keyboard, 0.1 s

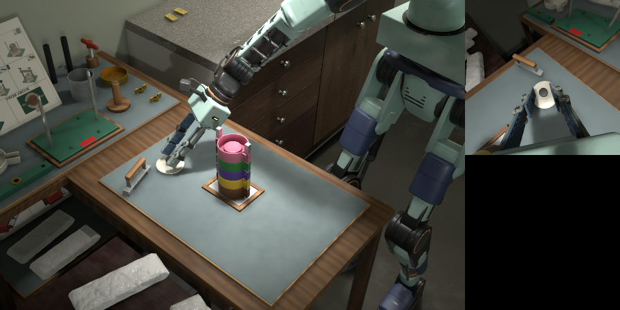R -149 904 1054, -61 76 -23, -35 0 94, 38. Base. Camera 955, 0 65 76, 100 0 0

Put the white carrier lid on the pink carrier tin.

> f2 x26
